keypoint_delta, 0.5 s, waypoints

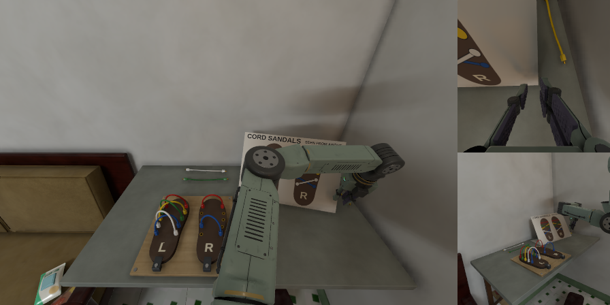R 442 511 466, 2 96 29, 96 5 -26, 23. Base. Camera 609, 0 54 84, 100 0 0

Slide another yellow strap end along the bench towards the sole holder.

R578529521518502501521487524 B500500500
